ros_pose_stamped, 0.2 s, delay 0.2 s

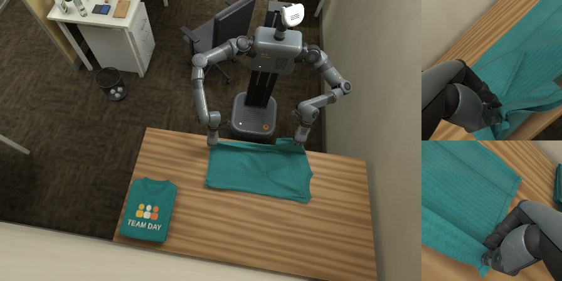R 627 -296 58, -16 1 -99, 99 -1 -16, 0, tips 16 37 124, 24 52 125, 6 53 126, -13 48 121. L 572 201 139, 0 0 -100, -99 12 0, 0, tips 16 -38 125, 24 -52 125, 6 -51 126, -13 -47 121. Base. Camera 1285 -211 1557, -41 -7 -91, -16 99 0
right_pose: {position: {x: 0.6265, y: -0.2957, z: 0.0582}, orientation: {x: -0.708, y: -0.702, z: 0.055, w: 0.059}}
right_gripper: {position: 0.0000}
right_thumb: {thumb_x: 0.0162, thumb_y: 0.0367, thumb_z: 0.1239}
right_index: {index_x: 0.0239, index_y: 0.0516, index_z: 0.1253}
right_middle: {middle_x: 0.0056, middle_y: 0.0525, middle_z: 0.1258}
right_ring: {ring_x: -0.0126, ring_y: 0.0477, ring_z: 0.1209}
left_pose: {position: {x: 0.5718, y: 0.2005, z: 0.1391}, orientation: {x: -0.662, y: 0.749, z: -0.002, w: 0.000}}
left_gripper: {position: 0.0000}
left_thumb: {thumb_x: 0.0156, thumb_y: -0.0377, thumb_z: 0.1245}
left_index: {index_x: 0.0239, index_y: -0.0517, index_z: 0.1253}
left_middle: {middle_x: 0.0056, middle_y: -0.0510, middle_z: 0.1262}
left_ring: {ring_x: -0.0126, ring_y: -0.0472, ring_z: 0.1212}
base: {forward: 0.0000, left: 0.0000, turn_left: 0.000}

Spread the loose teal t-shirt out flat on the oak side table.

right_pose: {position: {x: 0.6125, y: -0.2955, z: 0.0581}, orientation: {x: -0.708, y: -0.702, z: 0.056, w: 0.059}}
right_thumb: {thumb_x: 0.0212, thumb_y: 0.0724, thumb_z: 0.1063}
right_index: {index_x: 0.0218, index_y: 0.0285, index_z: 0.1143}
right_middle: {middle_x: 0.0056, middle_y: 0.0406, middle_z: 0.1197}
right_ring: {ring_x: -0.0131, ring_y: 0.0484, ring_z: 0.1209}
left_pose: {position: {x: 0.5721, y: 0.2005, z: 0.1389}, orientation: {x: -0.662, y: 0.749, z: -0.002, w: 0.000}}
left_thumb: {thumb_x: 0.0221, thumb_y: -0.0752, thumb_z: 0.1058}
left_index: {index_x: 0.0218, index_y: -0.0304, index_z: 0.1152}
left_middle: {middle_x: 0.0056, middle_y: -0.0369, middle_z: 0.1188}
left_ring: {ring_x: -0.0131, ring_y: -0.0471, ring_z: 0.1212}
base: {forward: 0.0126, left: 0.0000, turn_left: 0.000}
